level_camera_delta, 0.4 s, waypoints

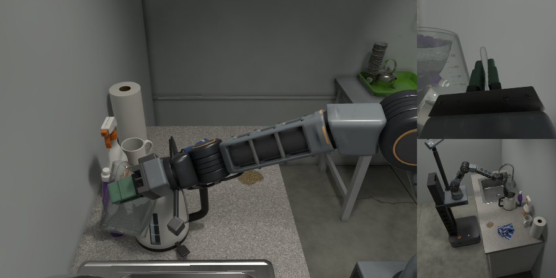R -173 461 455, -94 27 -20, -10 -80 -59, 10. Camera 784, 0 59 81, 100 0 0

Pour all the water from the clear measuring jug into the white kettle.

R493490510492507503490
